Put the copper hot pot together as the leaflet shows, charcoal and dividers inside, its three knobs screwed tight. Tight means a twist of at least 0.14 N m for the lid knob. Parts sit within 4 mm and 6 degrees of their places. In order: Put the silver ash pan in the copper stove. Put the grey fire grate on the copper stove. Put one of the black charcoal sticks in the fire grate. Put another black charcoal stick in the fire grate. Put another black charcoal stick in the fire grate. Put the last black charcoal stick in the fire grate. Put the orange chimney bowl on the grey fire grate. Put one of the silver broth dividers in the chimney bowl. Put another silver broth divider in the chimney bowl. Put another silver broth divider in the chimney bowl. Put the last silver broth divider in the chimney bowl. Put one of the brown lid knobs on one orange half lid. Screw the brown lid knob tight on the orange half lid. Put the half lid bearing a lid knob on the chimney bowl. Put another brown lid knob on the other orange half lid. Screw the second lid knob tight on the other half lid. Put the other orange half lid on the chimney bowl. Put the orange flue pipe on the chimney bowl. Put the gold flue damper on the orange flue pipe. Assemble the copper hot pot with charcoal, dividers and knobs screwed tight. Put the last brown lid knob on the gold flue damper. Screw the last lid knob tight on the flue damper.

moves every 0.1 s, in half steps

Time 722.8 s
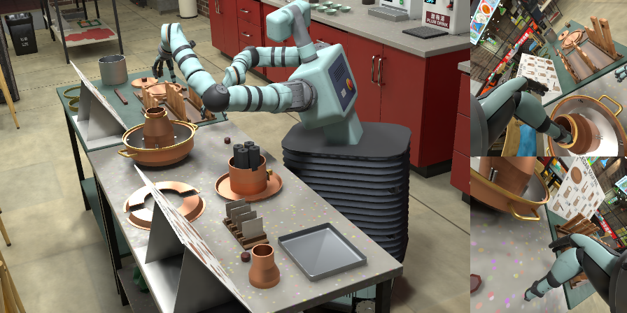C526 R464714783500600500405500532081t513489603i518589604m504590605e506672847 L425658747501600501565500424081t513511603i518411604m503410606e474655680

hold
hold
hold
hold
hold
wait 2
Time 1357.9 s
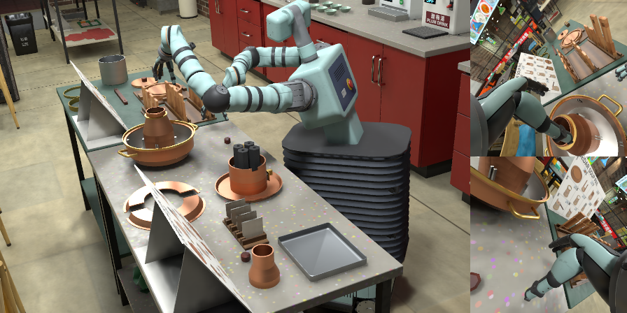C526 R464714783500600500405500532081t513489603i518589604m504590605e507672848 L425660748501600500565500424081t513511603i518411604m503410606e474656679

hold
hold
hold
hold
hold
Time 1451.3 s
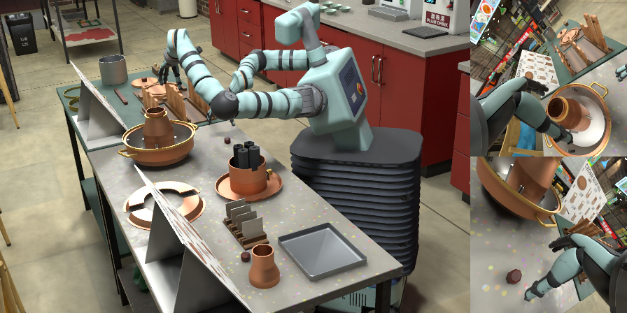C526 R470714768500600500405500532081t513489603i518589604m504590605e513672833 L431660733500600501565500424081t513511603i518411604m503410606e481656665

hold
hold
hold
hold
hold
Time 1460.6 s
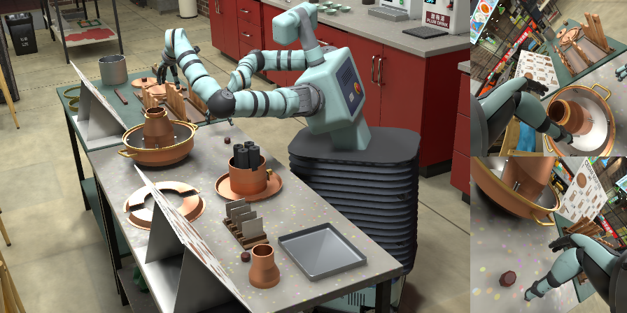C526 R469715770500600500405500533081t513489603i518589604m504590605e512672834 L430660735501600500564500423081t513511603i518411604m503410606e479656666

hold
hold
hold
hold
hold
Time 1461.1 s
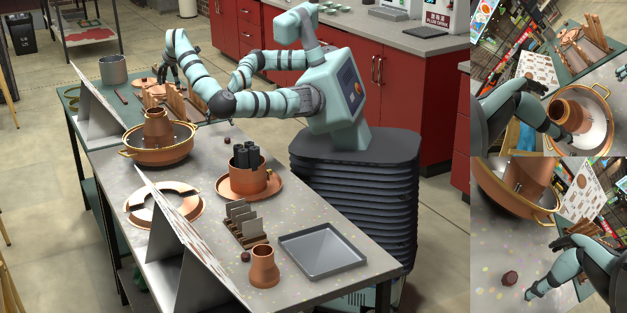C526 R469714770500600500405500533081t513489603i518589604m504590605e512672834 L430660735501600500564500423081t513511603i518411604m503410606e479656666

hold
hold
B501499500
B508492500
B517482500
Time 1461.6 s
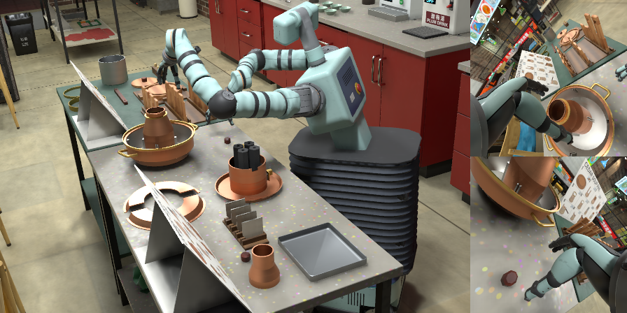C526 R469714770500600500405500532081t513489603i518589604m504590605e511672836 L430660735500600501564501423081t513511603i518411604m503410606e479656668

B523476500
B523476500
B515484500
hold
hold
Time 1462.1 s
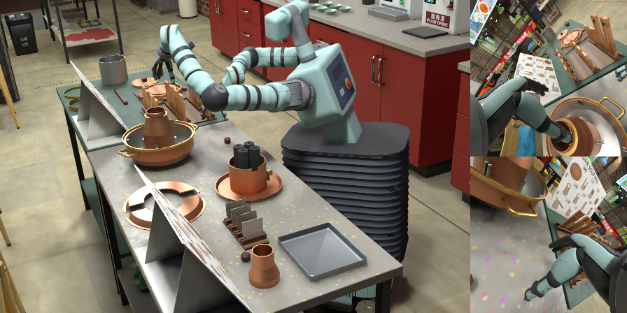C526 R464715785500600499405501532081t513489603i518589604m504590605e507672848 L424660750501600500564499423081t513511603i518411604m503410606e474656679

hold
hold
hold
hold
hold
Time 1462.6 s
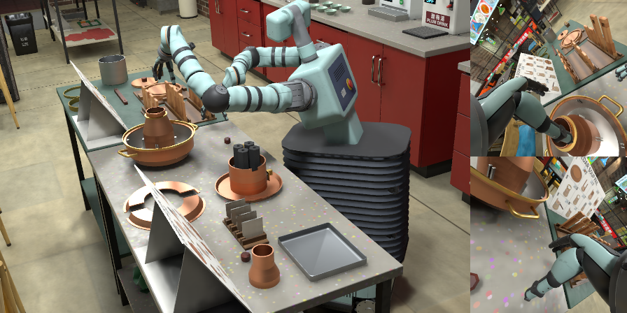C526 R464715784500600500405500533081t513489603i518589604m504590605e507672848 L425660749501600500564500423081t513511603i518411604m503410606e474656680

hold
hold
hold
hold
hold
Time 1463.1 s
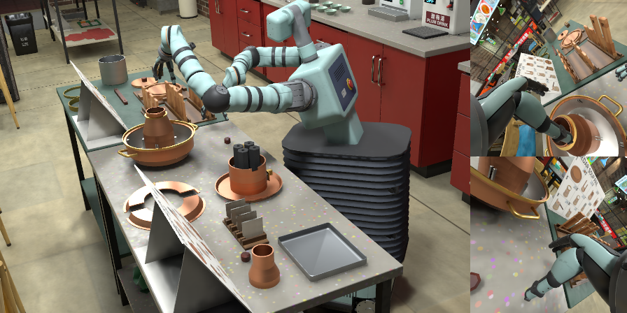C526 R464714783500600500405500532081t513489603i518589604m504590605e507672848 L425660748501600501564500423081t513511603i518411604m503410606e474656680

hold
hold
hold
hold
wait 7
B497503500
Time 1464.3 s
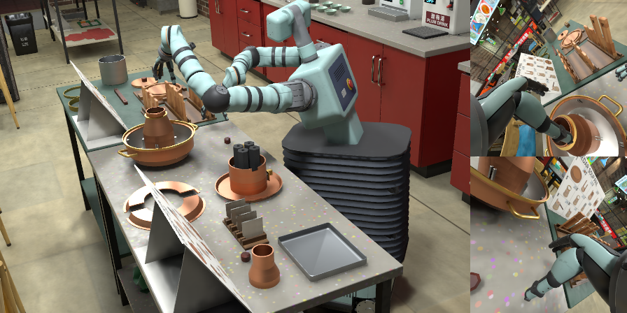C526 R464714783500600500405500532081t513489603i518589604m504590605e507672848 L425660748501600501564500423081t513511603i518411604m503410606e474656680

B490512500
B482522501
B478526501
B482522501
B491512501
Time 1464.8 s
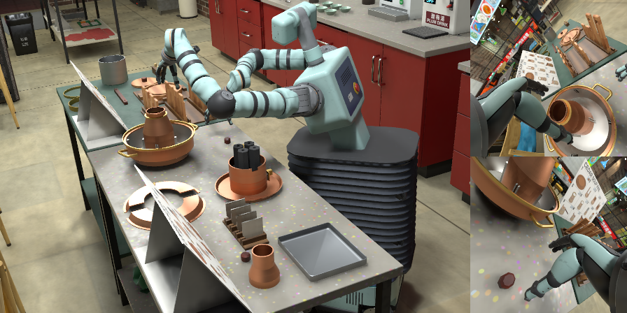C526 R469714768500600501405499532081t513489603i518589604m504590605e510672835 L430659733500600501565501424081t513511603i518411604m503410606e479656666

hold
hold
hold
hold
hold
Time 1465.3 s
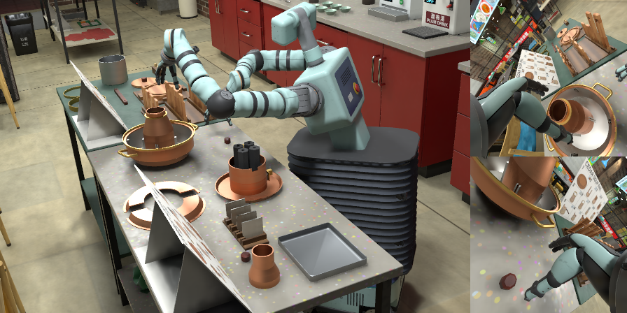C526 R468714769500600500405500532081t513489603i518589604m504590605e511672834 L429660734501600500565500424081t513511603i518411604m503410606e479656665

hold
hold
hold
hold
hold
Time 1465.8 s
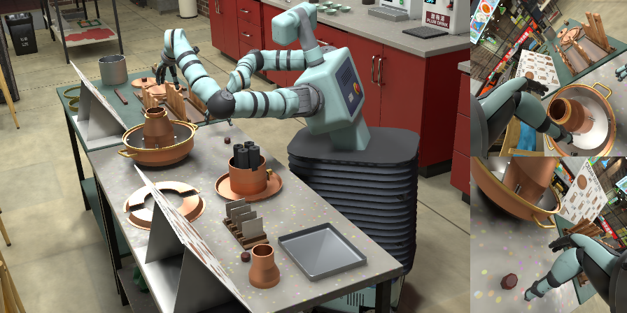C526 R468714769500600500405500532081t513489603i518589604m504590605e511672834 L429660734501600500565500424081t513511603i518411604m503410606e478656665

hold
hold
B502498500
B509490500
B518480499
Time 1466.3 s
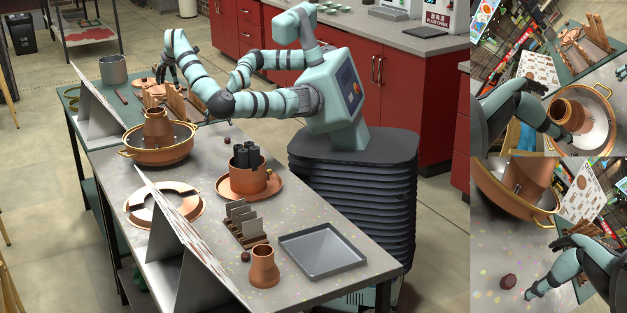C526 R468714770500600500405500532081t513489603i518589604m504590605e510672836 L429660735500600501565501424081t513511603i518411604m503410606e478656668

B522474499
B520477499
B512487500
hold
hold
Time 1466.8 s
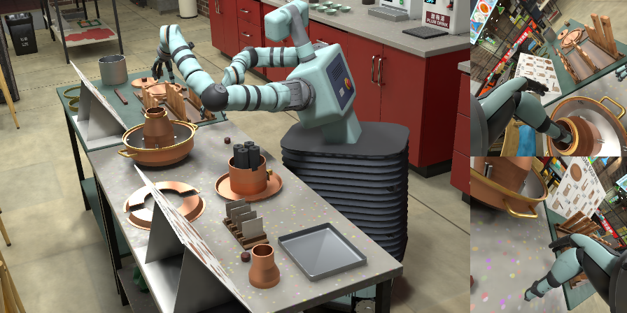C526 R463715785500600499405501532081t513489603i518589604m504590605e506672848 L424660750501600500564499424081t513511603i518411604m503410606e474656679

hold
hold
hold
hold
hold
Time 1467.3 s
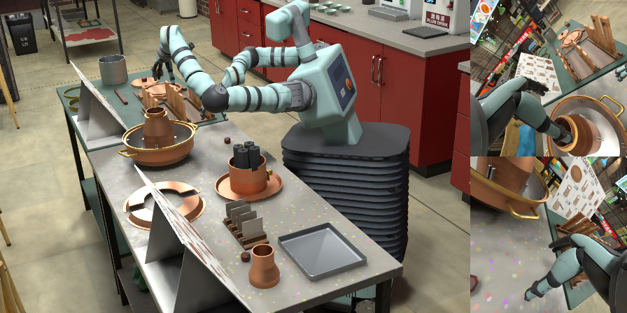C526 R463715783500600500405500532081t513489603i518589604m504590605e506672848 L424660748501600500564500424081t513511603i518411604m503410606e474656680

hold
hold
hold
hold
hold
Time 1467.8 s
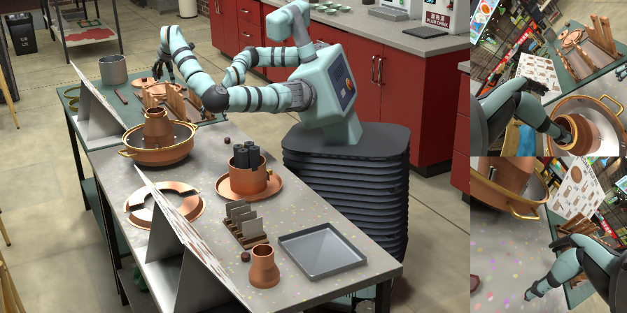C526 R463714783500600500405500532081t513489603i518589604m504590605e506672848 L424660748501600500564500424081t513511603i518411604m503410606e474656679

hold
hold
hold
hold
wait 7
B496504500
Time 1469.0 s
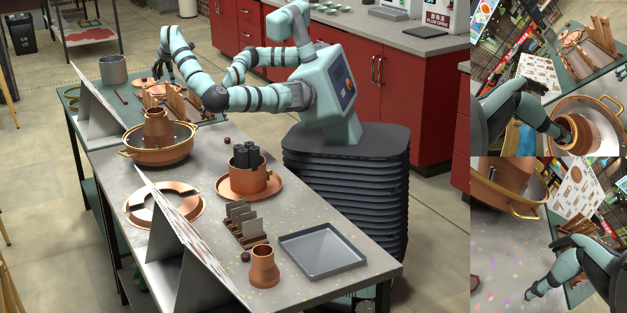C526 R464714783500600500405500532081t513489603i518589604m504590605e506672848 L424660748501600501564500424081t513511603i518411604m503410606e474656679

B488513501
B479522501
B475526501
B479523501
B489512501
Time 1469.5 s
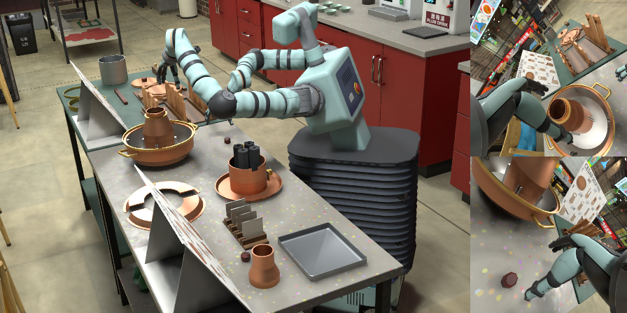C526 R469713767500600501405499532081t513489603i518589604m504590605e511672833 L430659732500600501565501424081t513511603i518411604m503410606e479656665

hold
hold
hold
hold
hold
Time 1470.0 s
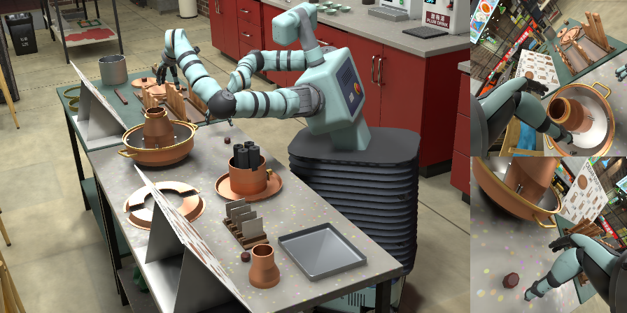C526 R469714768500600500405500532081t513489603i518589604m504590605e511672833 L430660733501600500565500424081t513511603i518411604m503410606e480656664

hold
hold
hold
hold
hold
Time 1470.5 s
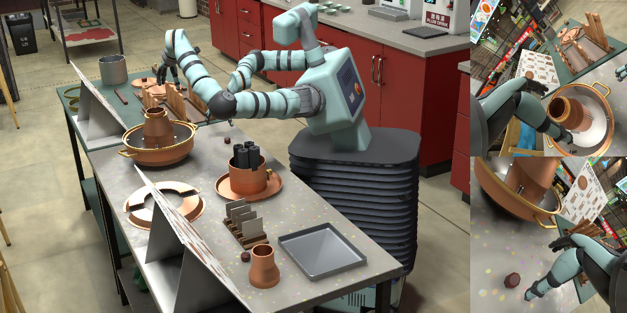C526 R469714768500600500405500532081t513489603i518589604m504590605e511672833 L430660733501600500565500424081t513511603i518411604m503410606e480656664

hold
hold
hold
B505495500
B514484499
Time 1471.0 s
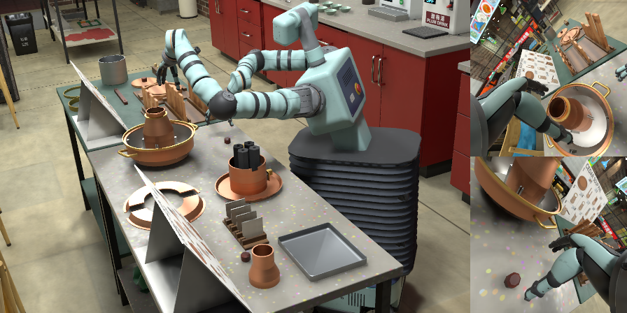C526 R469714768500600500405500532081t513489603i518589604m504590605e511672834 L430660733500600501565500424081t513511603i518411604m503410606e479656666

B521475499
B524472499
B520477499
B510488500
hold
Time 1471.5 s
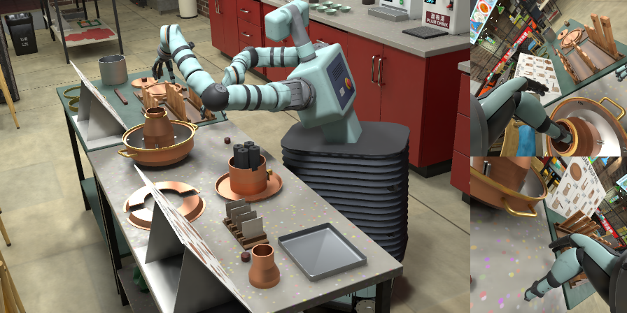C526 R463715786501600499405501532081t513489603i518589604m504590605e506672849 L424660751501600500565499424081t513511603i518411604m503410606e474656680

hold
hold
hold
hold
hold
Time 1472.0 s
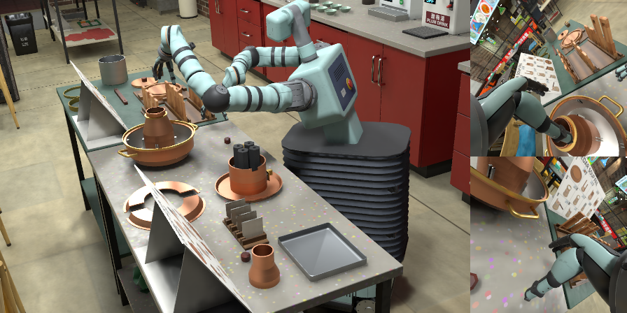C526 R464714784500600500405500532081t513489603i518589604m504590605e506672849 L425660749501600500565500424081t513511603i518411604m503410606e474656680

hold
hold
hold
hold
hold
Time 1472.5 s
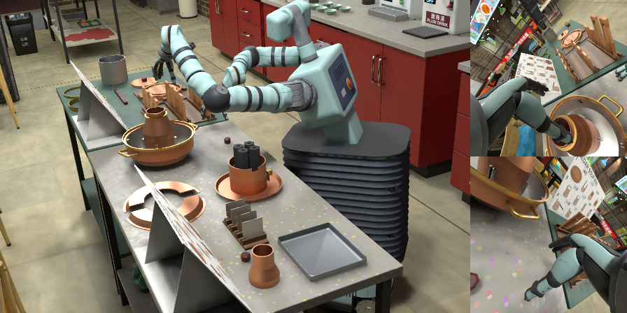C526 R464714784500600500405500532081t513489603i518589604m504590605e506672848 L425660748501600501565500424081t513511603i518411604m503410606e474656680

hold
hold
hold
hold
hold
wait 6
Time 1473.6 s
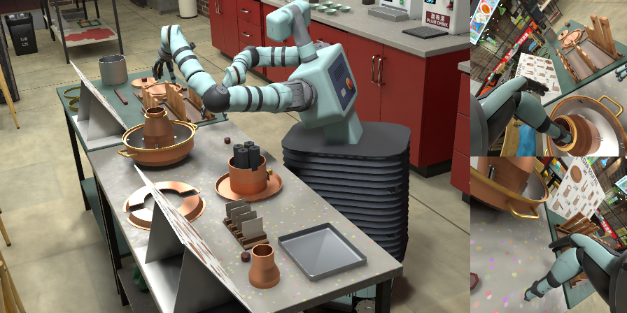C526 R464714784500600500405500532081t513489603i518589604m504590605e506672848 L425660748501600501565500424081t513511603i518411604m503410606e474656680

B499501500
B493508500
B484519499
B477527498
B477527499
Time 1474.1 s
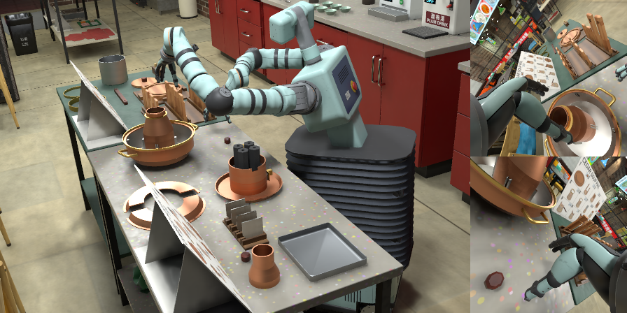C526 R467714776500600499405500532081t513489603i518589604m504590605e509672839 L428660741501600500564500423081t513511603i518411604m503410606e477656671

B484519500
hold
hold
hold
hold
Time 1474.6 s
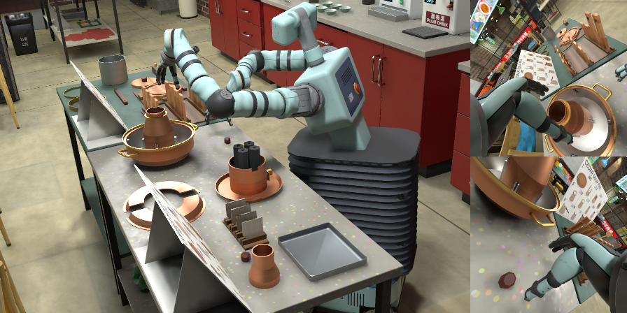C526 R468715770500600499405501533081t513489603i518589604m504590605e512673834 L429660736501600500564499423081t513511603i518411604m503410606e478656666

hold
hold
hold
hold
hold
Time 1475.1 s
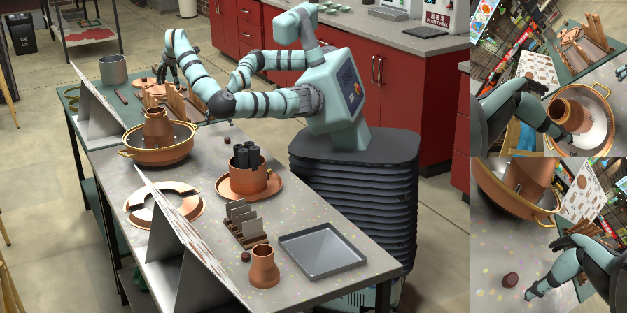C526 R469714769500600500405500532081t513489603i518589604m504590605e511672834 L429660734501600500564500423081t513511603i518411604m503410606e479656665

hold
hold
hold
hold
B503496500
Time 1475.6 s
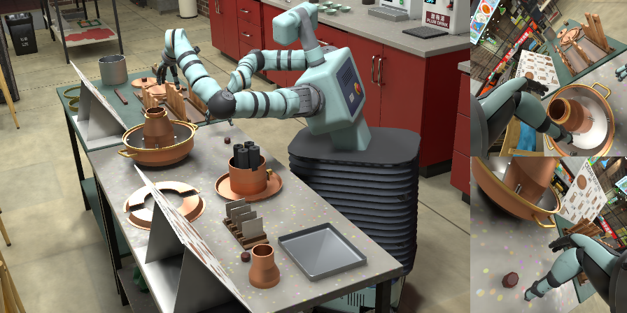C526 R469714769500600500405500532081t513489603i518589604m504590605e511672834 L429660734501600501564500423081t513511603i518411604m503410606e479656665

B512487501
B521477501
B524473501
B519478501
B510489501
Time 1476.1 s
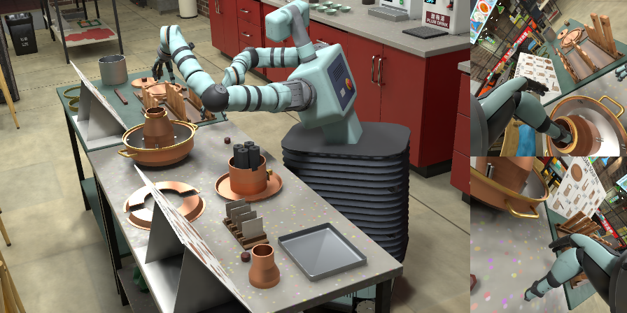C526 R463715785501600499405501532081t513489603i518589604m504590605e507673847 L424660750501600499565499424081t513511603i518411604m503410606e474656679

hold
hold
hold
hold
hold
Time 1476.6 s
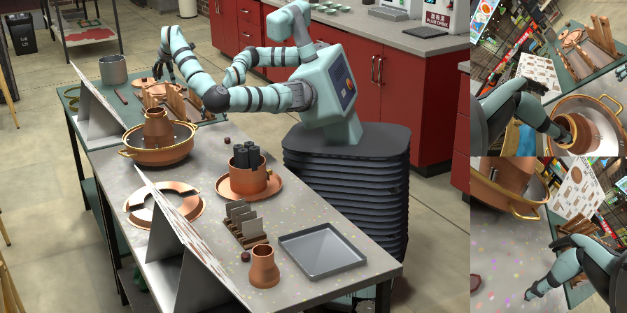C526 R464714783500600500405500532081t513489603i518589604m504590605e506672848 L424660748501600500565500424081t513511603i518411604m503410606e474656679

hold
hold
hold
hold
hold
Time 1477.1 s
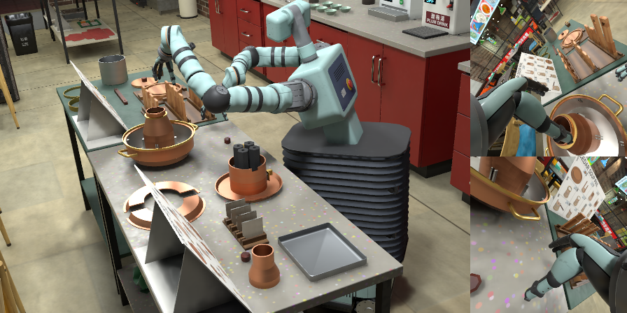C526 R464714783500600500405500532081t513489603i518589604m504590605e506672848 L425660747501600501565500424081t513511603i518411604m503410606e474656679

hold
hold
hold
hold
hold
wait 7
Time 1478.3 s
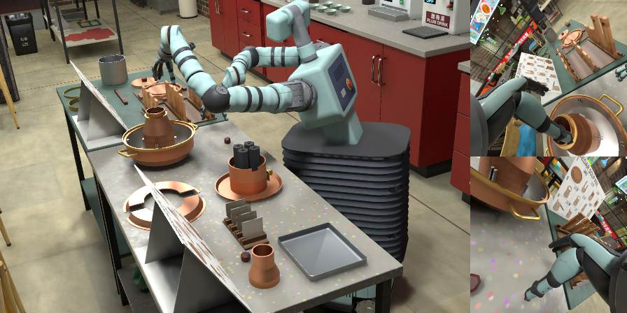C526 R464714783500600500405500532081t513489603i518589604m504590605e506672848 L425660748501600501565500424081t513511603i518411604m503410606e474656679

B496504500
B487512500
B479521500
B475525500
B478521500
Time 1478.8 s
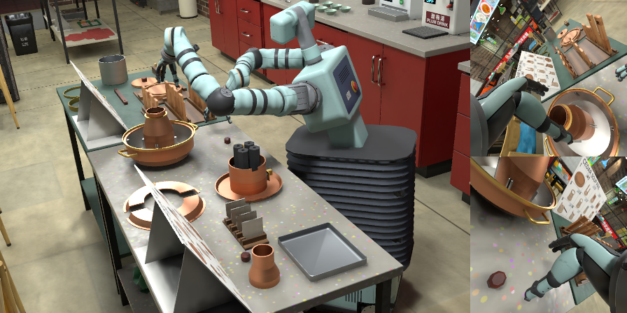C526 R467714775500600500405500532081t513489603i518589604m504590605e510672837 L428660740500600500565500424081t513511603i518411604m503410606e479656668

B488511500
hold
hold
hold
hold
